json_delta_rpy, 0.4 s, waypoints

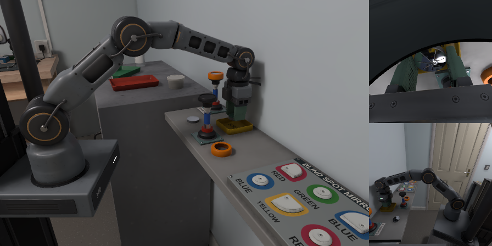R 595 196 54, -1 0 -100, 31 -95 0, 45. Base. Camera 445 -630 394, -3 91 -41, 100 2 -2

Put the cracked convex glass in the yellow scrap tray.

{"arm": {"position": {"x": 0.7, "y": -0.8, "z": -31.1}, "rotation": {"roll": 0.0, "pitch": -0.1, "yaw": -0.7}, "grip": 0.44}}
